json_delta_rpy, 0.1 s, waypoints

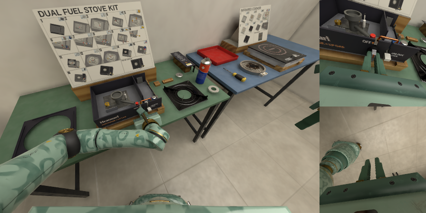R 329 -429 257, 0 -1 -100, 34 -94 1, 14. L 496 87 85, 83 36 -42, 40 -92 0, 10. Base. Head 0 50. Camera 153 0 545, 64 0 -77, 0 -100 0

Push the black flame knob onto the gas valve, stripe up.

{"right": {"position": {"x": 0.1, "y": 0.2, "z": 0.8}, "rotation": {"roll": 0.0, "pitch": 0.1, "yaw": 0.4}}, "left": {"position": {"x": -2.6, "y": -0.1, "z": -0.8}, "rotation": {"roll": 0.4, "pitch": 0.4, "yaw": 0.9}, "grip": 0.00}, "base": {"forward": -0.4, "left": -0.1, "turn_left": 0.0}, "head": {"pan": 0.1, "tilt": 0.2}}
